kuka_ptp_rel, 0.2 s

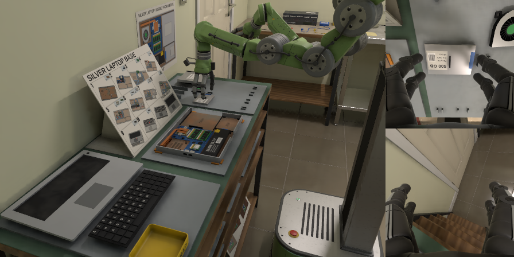R joints 23 -12 63 76 133 101 -74, 563 -476 959, 50 -50 -71, -86 -36 -35, 126, tips 18 -74 147, 18 74 147, -18 74 147, -18 -74 147. L joints -17 29 52 20 136 125 -117, 615 30 852, 0 0 -100, -2 -100 0, 90, tips 19 53 147, 18 -53 146, -18 -53 147, -18 53 147. Torso joints 640. Base. Camera 183 1308 1392, 31 -82 -47, -94 -35 -1

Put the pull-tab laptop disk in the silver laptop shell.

L: PTP_REL {A1 -0.01, A2 -0.20, A3 -1.49, A4 0.70, A5 0.95, A6 -1.57, A7 0.95}
L: GRIP(90.2)
